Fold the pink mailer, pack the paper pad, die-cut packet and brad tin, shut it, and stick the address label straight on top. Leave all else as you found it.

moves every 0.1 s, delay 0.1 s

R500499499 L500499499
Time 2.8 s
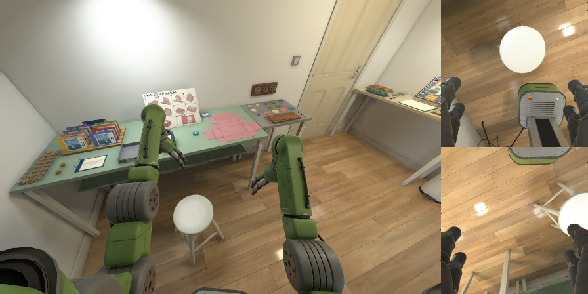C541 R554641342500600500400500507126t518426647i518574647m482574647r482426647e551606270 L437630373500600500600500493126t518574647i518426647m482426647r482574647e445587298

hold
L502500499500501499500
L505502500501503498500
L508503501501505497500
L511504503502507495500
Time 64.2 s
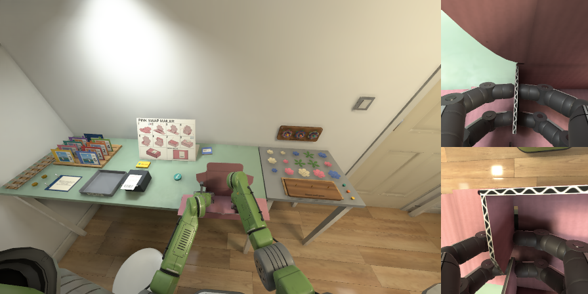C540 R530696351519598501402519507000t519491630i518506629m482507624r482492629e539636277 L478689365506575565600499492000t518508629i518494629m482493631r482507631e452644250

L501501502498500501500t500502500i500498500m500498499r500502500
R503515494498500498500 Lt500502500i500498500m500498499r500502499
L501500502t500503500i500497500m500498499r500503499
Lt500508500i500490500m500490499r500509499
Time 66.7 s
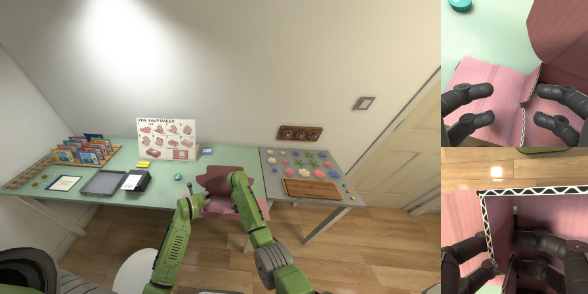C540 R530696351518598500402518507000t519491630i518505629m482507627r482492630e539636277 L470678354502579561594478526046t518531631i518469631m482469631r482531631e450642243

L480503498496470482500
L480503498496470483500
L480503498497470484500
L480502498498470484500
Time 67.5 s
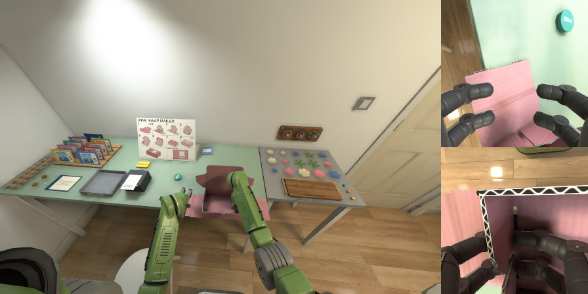C540 R530696351518598500402518507000t519491630i518505629m482507627r482492630e539636277 L451681350494585552523450584046t518531631i518469631m482469631r482531631e451643243

L478522479500492497500
L482519482500497499500
L489512488500499500500
L496506495
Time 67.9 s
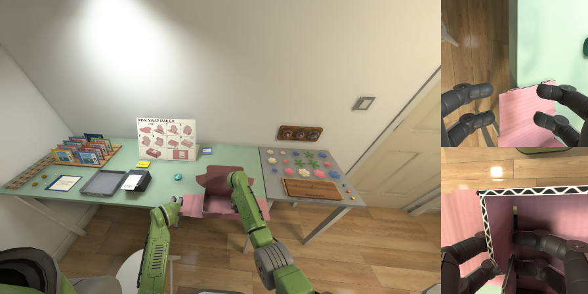C540 R530696351518598500402518507000t519491630i518505629m482507627r482492630e539636277 L442689342493586551511450586046t518531631i518469631m482469631r482531631e452644235

L500502500
hold
hold
L501508502
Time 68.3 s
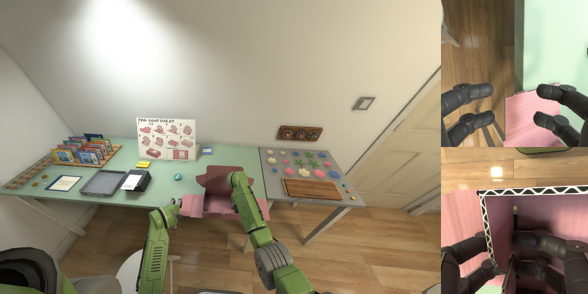C540 R530696351518598500402518507000t519491630i518505629m482507627r482492630e539636277 L441690341493586551511450586046t518531631i518469631m482469631r482531631e452644233

L500516505
L501517512
L501512520
L502500522500500499500
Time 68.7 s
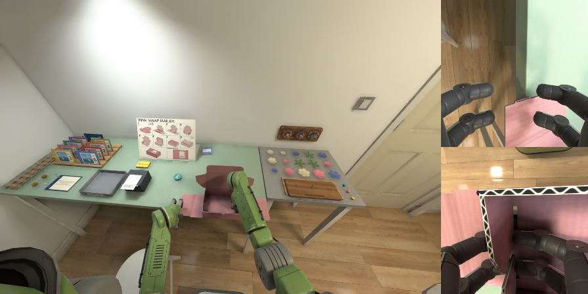C540 R530696351518598500402518507000t519491630i518505629m482507627r482492630e539636277 L441696345493586551511450586046t518531631i518469631m482469631r482531631e452645235

L503488518500500497500
L504476510500500495500
L504469504499498492500
L506468500499495490500
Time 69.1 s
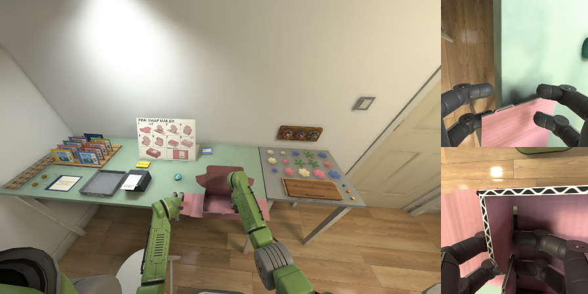C540 R530696351518598500402518507000t519491630i518505629m482507627r482492630e539636277 L442689351497586551508449586046t518531631i518469631m482469631r482531631e451645243

L508472498500491489500m500500499
L508478497500487489500
L507483497499484489500
L509484497499482490500m500501499
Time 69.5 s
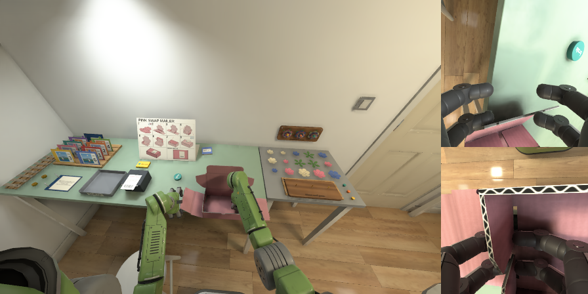C540 R530696351518598500402518507000t519491630i518505628m482507627r482492630e539636277 L445678350503586551486450585046t518531631i518469631m482468631r482531631e451643244

L512484496499482490500
L519483496501484490500
L524482497503486491500t500499500i500503500m500503500r500497500
L523486498504486491500t500496500i500504500m500505500r500496500
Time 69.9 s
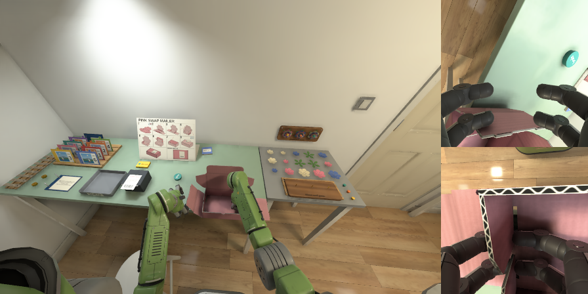C540 R530696351518598500402518507000t519491630i518505629m482507627r482492630e539636277 L451671348503585553458453578046t518531631i518469631m482468630r482531631e451643243

L519491501504485489500t500496500i500505500r500495500
L511498504504484488500t500494500i500505500m500505500r500495500
L503502506504483488500m500505500
L498504506504483488500t500501500i500501500m500501500r500499500
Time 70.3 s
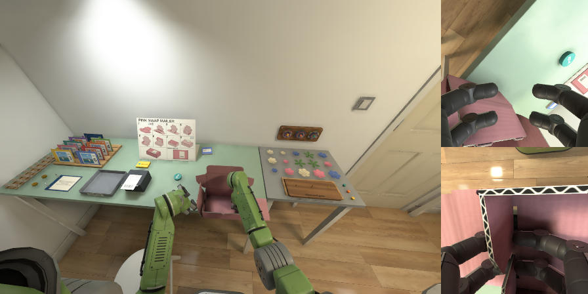C540 R530696351518598500402518508000t519491630i518505629m482507627r482492630e539636277 L457668348504581558435458563034t518525631i518475631m482474630r482525631e451643240

L497504507503483487500t500498498i500507497m500506498r500493497
L499504507503483487500t500492496i500515493m500514494r500485493
L501504507503483488500t500487495i500520491m500519491r500480490
L502503507503484488500t500502502i500494503m500496503r500506503
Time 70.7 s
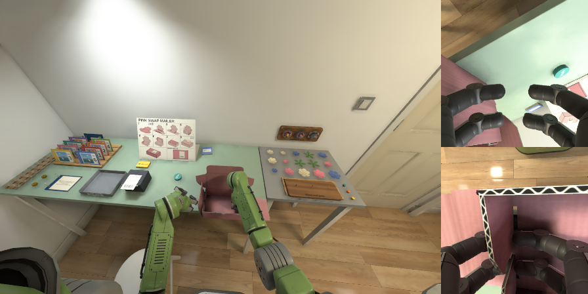C540 R530696351518598500402518508000t519491630i518505629m482507627r482492630e539636277 L456669351504577563414470542018t518520628i518486626m482484627r482514626e451644239

L503503507504484487500t500506504m500487507
L504503507504484487500m500483508
L505503507504484488500m500489504
L505502506504487490500t500501500m500493501
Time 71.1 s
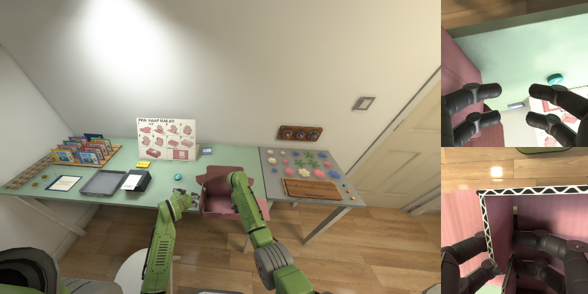C540 R530696351518598500402518508000t519491630i518505629m482507627r482492630e539636277 L457670354502573568403486519029t518523631i518477630m482474632r482522631e451645238

L504502504503490492500m500497500
Lm500502499
L501501501501498499500m500505498
L501500501m500506498
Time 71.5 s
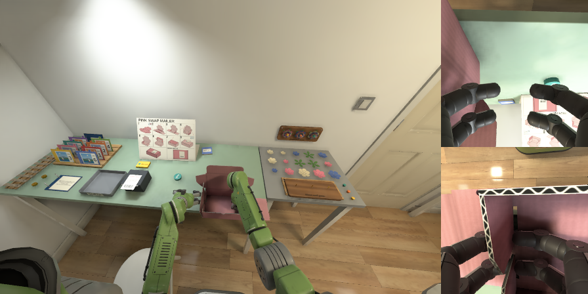C540 R530696351518598500402518508000t519491630i518505629m482507627r482492630e539636277 L458671356501570571400495507031t518524631i518477630m482472632r482523631e450646237

L501500501500500500500
hold
hold
L507496500500500498500
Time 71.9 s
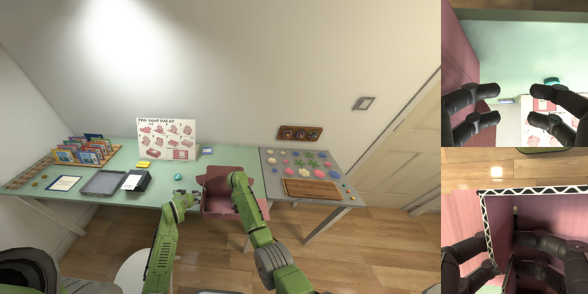C540 R530696351518598500402518508000t519491630i518505629m482507627r482492630e539636277 L458671356501570571400495506031t518524631i518477630m482476631r482523631e450646237

L515492500500500497500
L523492500499500497500
L529496500499500497500
L531503501
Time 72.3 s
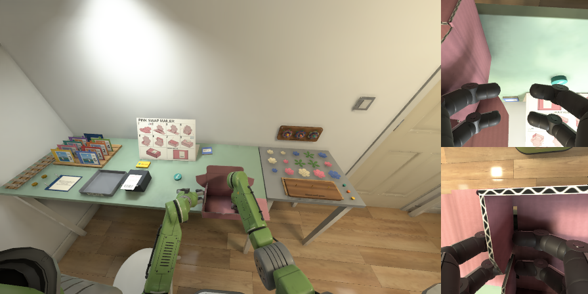C540 R530696351518598500402518508000t519491630i518505629m482507627r482492630e539636277 L465668355504570571400499506031t518524631i518477630m482476631r482523631e450646238

L531510502
L527517504
L522524506
L515527510i500497501
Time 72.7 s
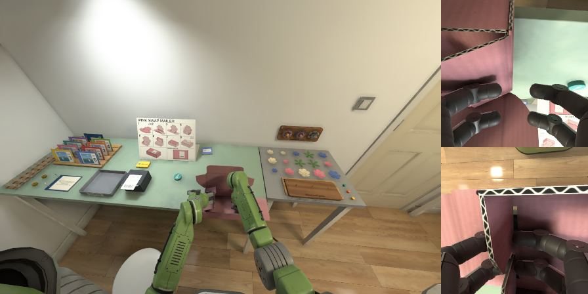C540 R530696351518598500402518508000t519491630i518505629m482507627r482492630e539636277 L477673356505570571400500506029t518524631i518478630m482476631r482523631e449646241

L509529511499500500500
L504530511497500500500i500496503
L501528510496500501500
L500523508496500501500i500498502
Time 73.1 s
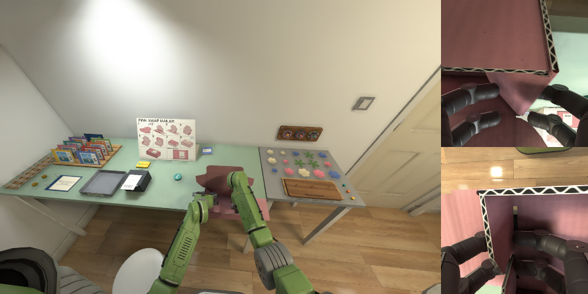C540 R530696351518598500402518508000t519491630i518505629m482507627r482492630e539636277 L481684361505572569400501506032t518524631i518475631m482476631r482523631e451648246

L500517505497500501500t500497500m500503500r500497500
L499510502498500500500t500495500i500501499m500505500r500495500
L499504501499500500500m500505500r500495500
L498500501t500502500m500505500r500495500
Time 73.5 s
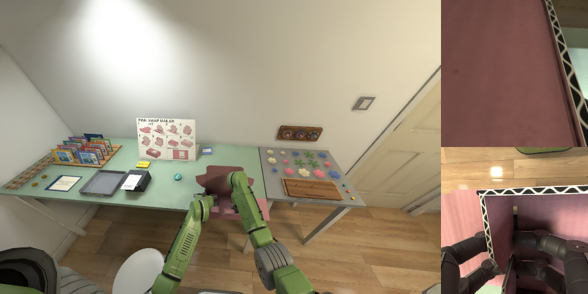C540 R530696351518598500402518508000t519491630i518505629m482507627r482492630e539636277 L480690362504575566400500506031t518520631i518473632m482480631r482520631e452648249

L498500501i500501499m500505500r500500499
L498500501m500505500r500501500
L497500501t500497498i500506497m500505497r500494497
L497500501t500489495i500517493m500515491r500484492
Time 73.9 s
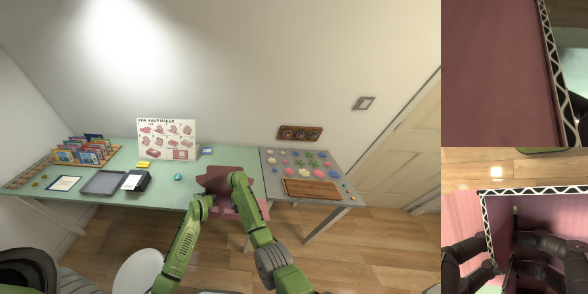C540 R530696351518598500402518508000t519491630i518505629m482507627r482492630e539636277 L480690362504575566400500506033t518523631i518473631m482483632r482519630e452648249

L497500501t500484491i500525487m500524483r500476485
L497500501t500486493i500525486m500525483r500477485
Lt500490495i500522487r500477485
Lt500491496i500515492m500522486r500478486
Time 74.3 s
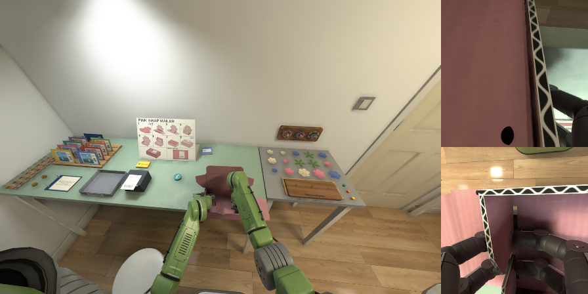C540 R530696351518598500402518507000t519491630i518505629m482507627r482492630e539636277 L478691362504575566400500506006t518511626i518489624m482490627r482511627e452648248

Lt500490496i500513494m500522487r500477486
Lt500492496i500511495m500520488r500479487
Lt500495498i500507497m500516491r500483490
hold
hold
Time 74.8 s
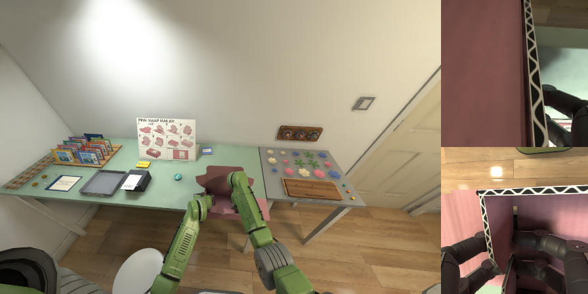C540 R530696351518598500402518507000t519491630i518505629m482507627r482492630e539636277 L478690362504575566400500506005t518511627i518489626m482490629r482510629e452648248

L501503501t500497499i500504498m500513493r500487492
L500506501t500499499i500502499m500511494r500489493
L500510501502500500500m500510495r500489494
L500513500504500500500
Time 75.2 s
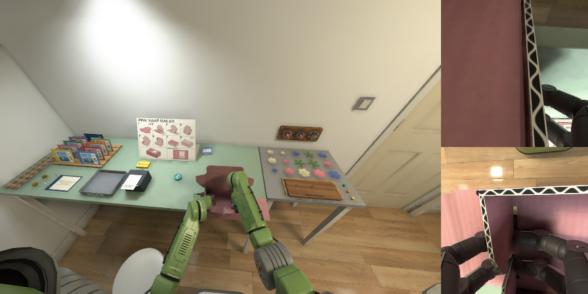C540 R530696351518598500402518507000t519491630i518505629m482507627r482492630e539636277 L478691363504574567400500506006t518511627i518489626m482489629r482510629e452648248

L500515499504500500500m500511495
L500517499503500500500t500499500
L500518498502500500500i500502500m500511494r500490495
L500520498502500500500m500510495
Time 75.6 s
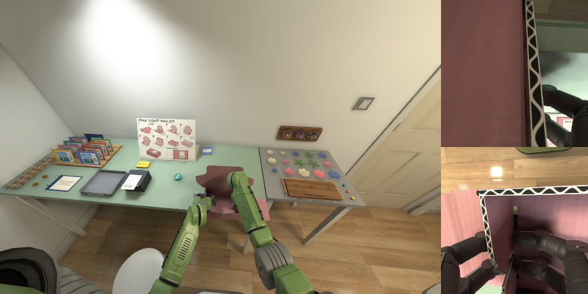C540 R530696351519598500402518508000t519491630i518505629m482507627r482492630e539636278 L479691363505570572400500507006t518511627i518489625m482490629r482511628e451649246

L500521498i500501501r500490496
Rt500513491m500482490 L500520498503499500500r500490496
Lr500490496
L499520498503500500500
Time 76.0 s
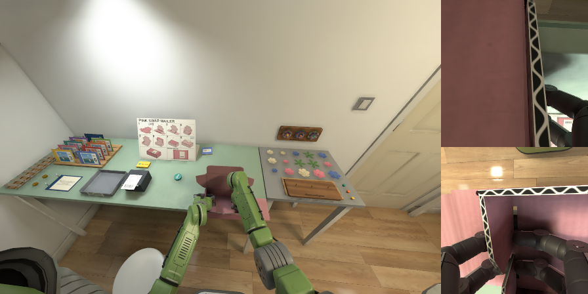C540 R530696351519598500402519508000t519491630i518505629m482507627r482492631e539636278 L479692364505570571400500507006t518512627i518489626m482490629r482511629e451649247

Lm500509496
Lt500499500m500508496
R503514495t500510494i500486491m500486493r500518489 L499519498503499500500t500498499i500501499m500510495r500489495
R503510495t500504498i500495497m500495498r500507497 L499515498501499500500t500497499i500502498m500511494r500488494
R503506495498499498500t500499500i500501500m500500501r500501500 L499511498498499501500i500503498
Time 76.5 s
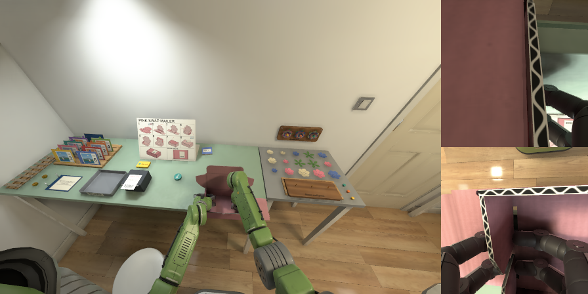C540 R530696351519598500402518508000t519490630i518505629m482507627r482492631e539636278 L479692363505570571400501507006t518512627i518489626m482490629r482511629e451649247

R503503495i500501500m500501500r500499500 L498505499495499501500
R503499496500499500500t500498500i500502500m500502500r500499499 L499500499494499501500r500488494
R501497497500499502500t500497499i500502500m500502499r500498499 L500499499494500501500t500497498
R500494498500499504500t500494499i500508500m500506500r500493499 L500500498493500501500
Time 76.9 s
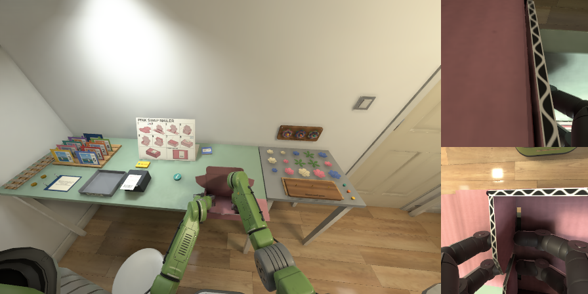C541 R531696349518598499402518506002t519489630i518507629m482508628r482491631e539636275 L478692361504576565400500506006t518512628i518490626m482490629r482511628e451648247

R500487499501500507500t500489501i500516502m500512502r500487500 L500501497490499501500
R501480499501500509500t500486502i500519502m500517503r500484500 L499503497486499502500t500500499i500499501m500507497r500492497
R501470499501500508500t500486501i500516501m500517502r500485500 L500503497484499503500t500499499i500500499m500509496r500491496
R501463499501498507500t500491501r500490500 L500504497483499503500t500498498i500502498m500510495r500490495
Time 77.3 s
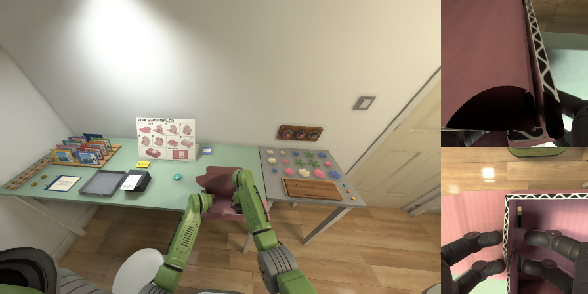C541 R530691349509600500401509506027t519477631i518521630m482519629r482479631e541636274 L478692361502584554400499506006t518512628i518489627m482490629r482511628e454647254

R504465498502493504500i500505500 L500505497482499503500t500497498i500504497m500512494r500489495
R509473496503486501500 L499506497482499503500
R514484494506478498500t500500499 L499507497483499503500
R518494493508472496500t500501499 L499507496484499504500
